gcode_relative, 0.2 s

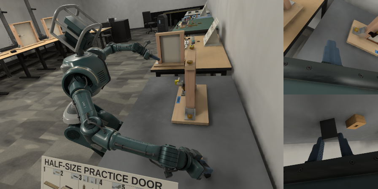R 565 -601 789, 69 23 -68, -32 95 -1, 34. L 524 305 952, 82 -8 -57, -10 -100 1, 0. Base. Camera 377 -1032 1378, -2 88 -48, 99 -5 -14

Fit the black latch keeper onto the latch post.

T1 G91 G1 X-0.6 Y-0.3 Z0.5 A0.0 B0.0 C0.0 S0.4
